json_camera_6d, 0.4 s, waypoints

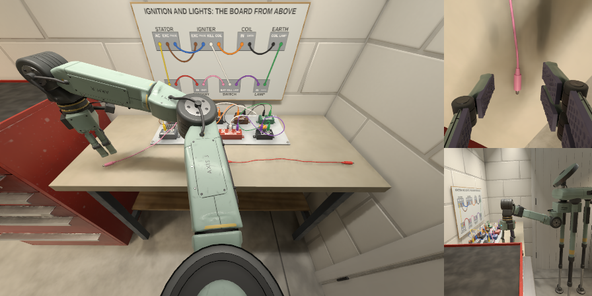R -408 -8 522, 1 71 71, 54 59 -60, 50. Base. Head 0 43. Camera 438, 0 -73 -68
{"arm": {"position": [-0.408, -0.008, 0.522], "rotation": [0.840, -0.387, 0.380, 0.542, 0.592, -0.596], "gripper": 0.050}, "base": [0.000, 0.000, 0.000], "head": [0.001, 0.750]}

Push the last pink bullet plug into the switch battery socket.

{"arm": {"position": [-0.424, 0.003, 0.526], "rotation": [0.843, -0.376, 0.384, 0.538, 0.591, -0.602], "gripper": 0.050}, "base": [0.000, 0.000, 0.000], "head": [0.001, 0.750]}
